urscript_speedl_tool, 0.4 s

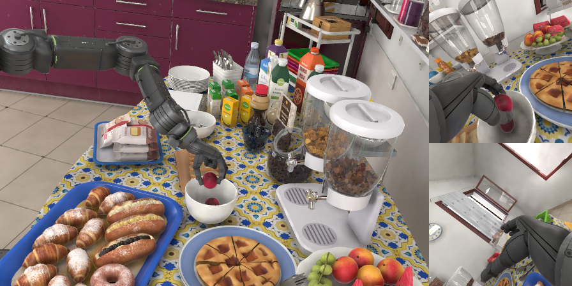R -430 463 698, 93 -15 34, 34 -4 -94, 81, tips 13 -10 103, 18 89 104, 3 90 105, -11 90 102, -24 88 86. L 54 682 1028, 17 96 -24, -98 14 -14, 33, tips 14 -14 104, 20 -58 105, 6 -62 106, -9 -36 47, -18 -35 43. Camera 1548, 5 48 87, 100 -9 0

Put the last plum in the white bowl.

speedl(in_tool([0.000, 0.000, -0.001, 0.00, 0.00, 0.00]), a=5) # right
rq_move(0) # right
set_thumb([0.000, 0.000, 0.000]) # right
set_index([0.000, 0.000, 0.000]) # right
set_middle([0.000, 0.000, 0.000]) # right
set_ring([0.000, 0.000, 0.000]) # right
set_little([0.000, 0.000, 0.000]) # right
speedl(in_tool([0.006, -0.008, 0.004, 0.00, 0.00, 0.00]), a=5) # left
rq_move(197) # left
set_thumb([0.000, 0.000, 0.000]) # left
set_index([0.000, 0.000, 0.000]) # left
set_middle([0.000, 0.000, 0.000]) # left
set_ring([0.000, 0.000, 0.000]) # left
set_little([0.000, 0.000, 0.000]) # left
